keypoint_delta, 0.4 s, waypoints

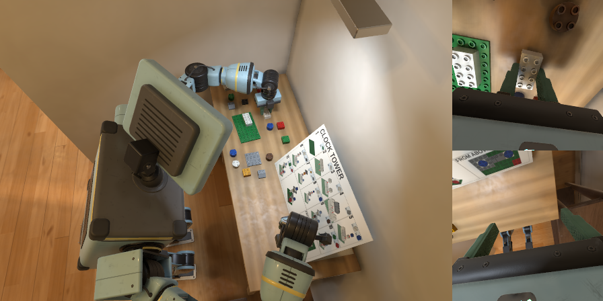R 164 912 176, 0 100 0, 13 0 -99, 110. L 163 1089 838, 1 100 0, 97 -1 23, 30. Base. Camera 1116, -2 87 50, 100 3 0

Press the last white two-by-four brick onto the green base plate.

R500500500500500500500499500 L470461457471500492528500506 B500500500
